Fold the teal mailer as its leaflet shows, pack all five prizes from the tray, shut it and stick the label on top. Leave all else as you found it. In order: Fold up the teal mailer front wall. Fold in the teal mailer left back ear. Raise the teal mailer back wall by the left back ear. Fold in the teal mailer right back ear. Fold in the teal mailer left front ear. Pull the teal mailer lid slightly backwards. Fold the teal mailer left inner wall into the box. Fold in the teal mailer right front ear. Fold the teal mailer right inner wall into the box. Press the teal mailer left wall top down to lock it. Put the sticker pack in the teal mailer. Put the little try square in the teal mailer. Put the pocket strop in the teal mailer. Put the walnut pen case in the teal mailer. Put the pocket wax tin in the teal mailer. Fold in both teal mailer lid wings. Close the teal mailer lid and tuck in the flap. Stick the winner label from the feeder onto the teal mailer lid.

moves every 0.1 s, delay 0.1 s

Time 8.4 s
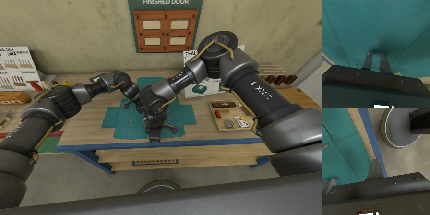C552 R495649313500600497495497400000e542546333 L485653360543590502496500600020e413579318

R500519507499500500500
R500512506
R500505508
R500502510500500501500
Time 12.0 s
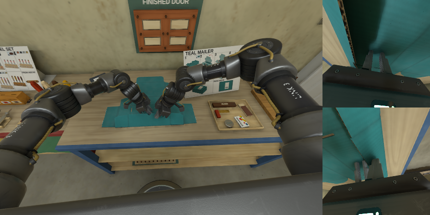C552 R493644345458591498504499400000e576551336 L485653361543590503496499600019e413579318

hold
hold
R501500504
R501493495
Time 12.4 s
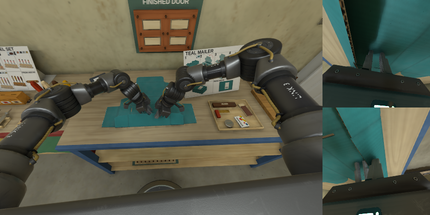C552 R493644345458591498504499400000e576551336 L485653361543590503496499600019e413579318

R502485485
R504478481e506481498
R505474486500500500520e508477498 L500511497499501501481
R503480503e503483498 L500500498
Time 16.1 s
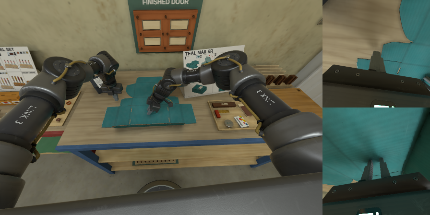C552 R480653361457590499504500400020e558560336 L427649383496600501600504495000e425559324

hold
L501512503
L503521504
L503520503499499500500
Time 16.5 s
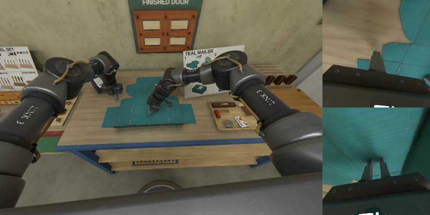C551 R480653361457590499504500400020e558560336 L427651384497600501600503495000e428563324

L502513503
L504507503500500500500
L505506502
L504507501504500500500
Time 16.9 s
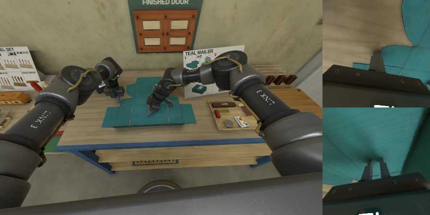C552 R480653361457590499504500400020e558560336 L428655384496600500600504496000e431566324

L503504502510501499500
L503503502514501498500
L503502503517501498500
L503500503519501498500
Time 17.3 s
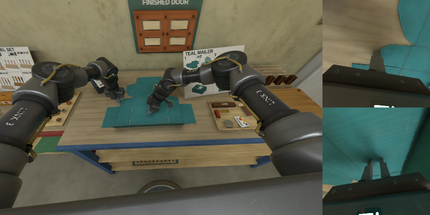C551 R480653361457590499504500400020e558560336 L429655384496599513600505496000e415561323

L503499504519500497500
R499515499 L504498504517497495500
L504497503513492492500
R499515499 L504497502508490489500
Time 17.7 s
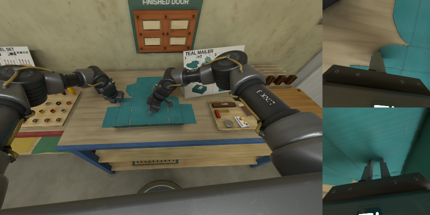C552 R481653361457590499504500400020e558560336 L429654384498592539600503499000e397560316

L504496502504492484500
L504496502502496481500
L504495502501499479500
L507492502501501480500
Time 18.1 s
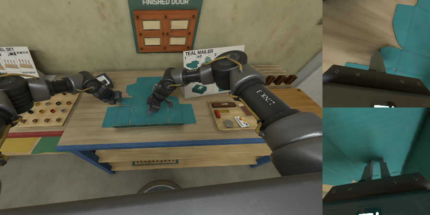C552 R481653361457590499504500400020e558560336 L430652384510588547598483510000e386563310

L511487503499503482500
L516485503496505486500
L524485504490509491500
L528489504487510499515
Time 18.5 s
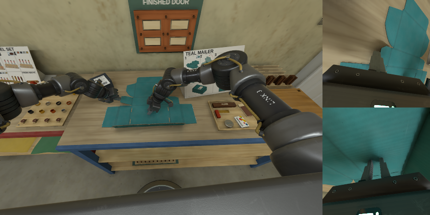C551 R481653361458591499504500400020e559560336 L433647384533583545591460508000e380564306

L526491504487507508500
L523494502489504514530
L522497502490503516500
L521502503492502517534
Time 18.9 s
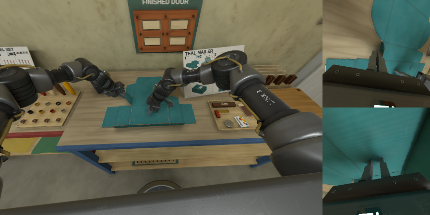C552 R480653361457590499504500400020e558560336 L443642384530592527595468504011e394557315

L522508503493501517500
L522514503494500516500
L520521503494500514500
L516523503495500510500
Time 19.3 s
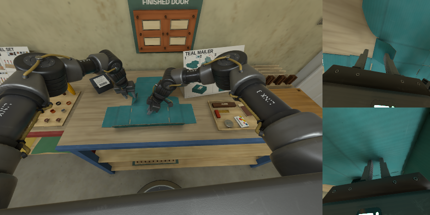C552 R480653361457590499504500400020e558560336 L453646385506599516600493505045e425556324

L510520503496500505500
L505516503497500502500
L501511503
L498501502
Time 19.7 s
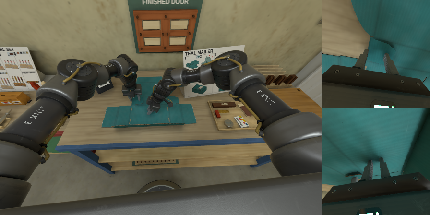C552 R480653361457590499504500400020e558560336 L457652385500599511600500505045e437561324

L491485502502500500500
L483472504503500500500
L478466508504500500500
L477468512503500500500
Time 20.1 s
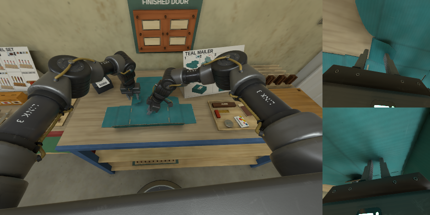C552 R480653361457590499504500400020e558560336 L454646385500599513600500505045e430556324

L476470516502500500500
L479475516502500500500
L488488510
L495498505
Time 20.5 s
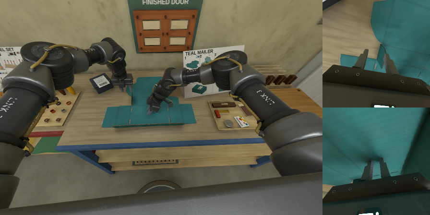C552 R480653361457590499504500400020e558560336 L445633390499598517600500504045e423547324

hold
hold
hold
hold
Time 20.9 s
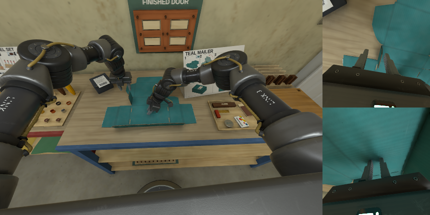C552 R480653361457590499504500400020e558560336 L444632391499598518600500504045e423547324

L507507503
L513512503
L512524502
L505533502499500500494
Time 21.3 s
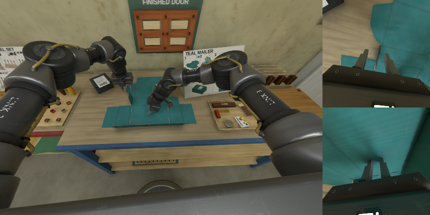C552 R480653361457590499504500400020e558560336 L448634391499598518600500504045e427550324

L503531502
L503521503500500500494
L503511503500500500494
hold
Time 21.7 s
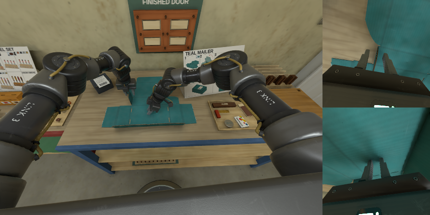C552 R481653361457590499504500400020e558560336 L450644391499599517600500504039e430556324

L499503502500500500494
hold
L499502502500500500494
hold
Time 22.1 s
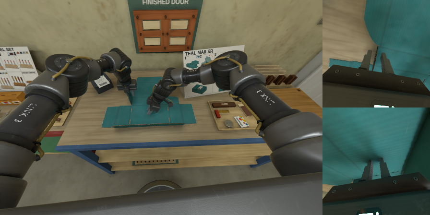C552 R480653361457590499504500400020e558560336 L450645391499598517600500504027e431557324

L499502502500500500494
hold
L499502503500500500495
hold
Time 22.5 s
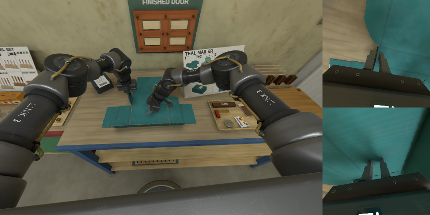C552 R480653361457590499504500400020e558560336 L450645391499598518600500504010e430556324

L500503502499500500497
L499503502
L499503502500500500497
hold
